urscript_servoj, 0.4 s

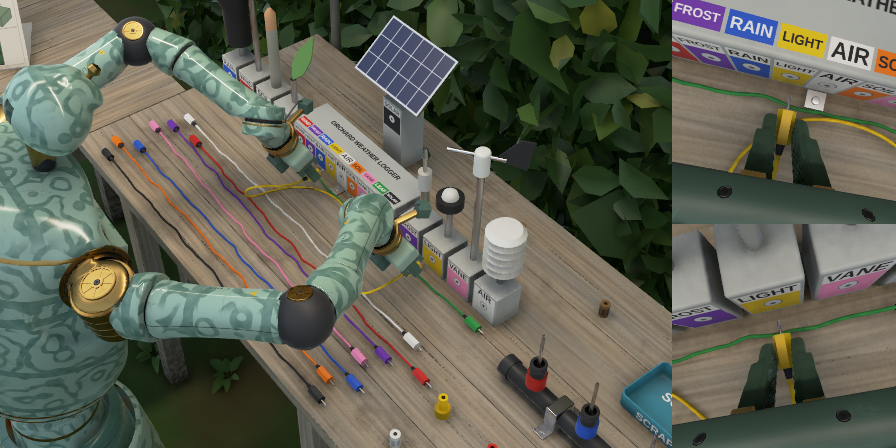R joints 119 53 -114 98 -123 67 -149, 638 -310 891, 48 0 -88, 2 -100 1, 15. L joints 120 8 -116 84 -120 73 -118, 631 16 890, 46 1 -89, 3 -100 0, 15. Torso joints 217. Base. Camera -156 -1310 2279, 38 60 -71, 82 -56 -3
servoj([2.0762, 0.9292, -1.9976, 1.7059, -2.1450, 1.1647, -2.5954]) # right
rq_move(220) # right
servoj([2.0959, 0.1313, -2.0307, 1.4589, -2.0870, 1.2787, -2.0567]) # left
rq_move(219) # left
set_torso([0.217])
set_base([0.000, 0.000, 0.0000])

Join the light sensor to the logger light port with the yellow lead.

servoj([2.0672, 0.9251, -1.9960, 1.6941, -2.1390, 1.1541, -2.6053]) # right
rq_move(255) # right
servoj([2.0864, 0.1301, -2.0321, 1.4474, -2.0880, 1.2679, -2.0659]) # left
rq_move(255) # left
